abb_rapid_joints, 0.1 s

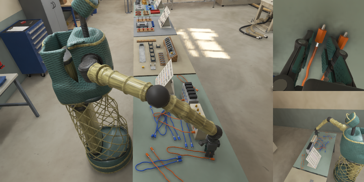R joints 101 45 26 67 -53 -42 18, 819 -611 20, 6 -2 -100, -28 -96 0, 28. Torso joints 832. Base. Camera 307 -1196 1141, 4 76 -65, 99 -10 -5
MoveAbsJ [101.3,45.4,26.1,67.0,-53.2,-42.1,18.4], vmax, fine, tool0;
g_MoveTo 27.5;
Set_torso [831.7];
Set_base [0.0,0.0,0.0];

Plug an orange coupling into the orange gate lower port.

MoveAbsJ [101.2,45.0,25.7,67.0,-53.5,-41.9,18.9], vmax, fine, tool0;
g_MoveTo 0.0;
